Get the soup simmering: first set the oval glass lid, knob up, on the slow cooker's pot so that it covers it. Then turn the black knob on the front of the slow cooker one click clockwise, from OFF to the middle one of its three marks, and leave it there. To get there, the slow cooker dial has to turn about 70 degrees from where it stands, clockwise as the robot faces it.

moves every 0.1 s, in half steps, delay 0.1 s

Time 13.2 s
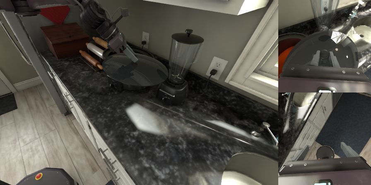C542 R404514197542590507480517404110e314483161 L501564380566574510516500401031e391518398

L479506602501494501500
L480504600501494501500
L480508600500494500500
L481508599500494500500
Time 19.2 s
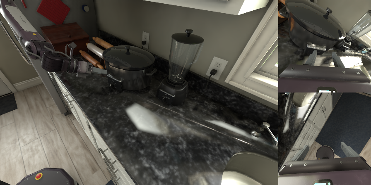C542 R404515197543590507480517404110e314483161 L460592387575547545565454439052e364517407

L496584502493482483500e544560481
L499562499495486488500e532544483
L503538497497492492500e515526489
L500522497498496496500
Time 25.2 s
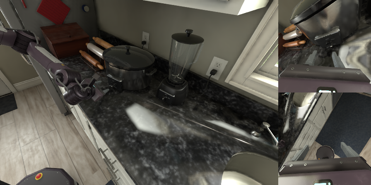C542 R404515197543590507480517404110e314483161 L456611387527548584572548449052e378555390

L451472467479494484540
L465480474484494488540
L479488481490496493528
L492498488
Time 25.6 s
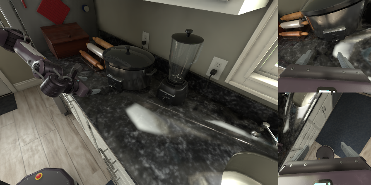C542 R404515197543590507480517404110e314483161 L444605380530558576578531446096e364556393

L500504494
hold
hold
hold
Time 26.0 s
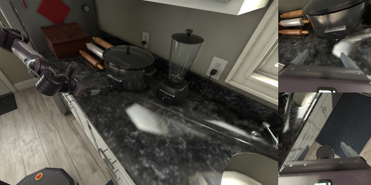C542 R404515197542590507480517404110e314483161 L443604379530559575579529446110e363556393

hold
hold
L503506497
hold
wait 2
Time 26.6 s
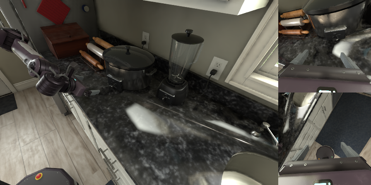C542 R404515197543590507480517404110e314483161 L443604379530559575579529446110e363555393

hold
hold
hold
hold
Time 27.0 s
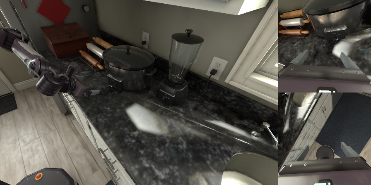C542 R404515197543590507480517404110e314483161 L443604379530559575579529446110e363555393

hold
hold
hold
hold
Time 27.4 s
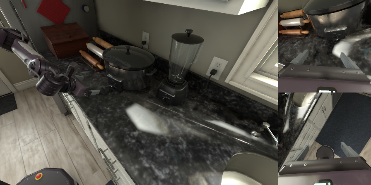C542 R404515197543590507480517404110e314483161 L443604379530559575579529446110e363555393

done
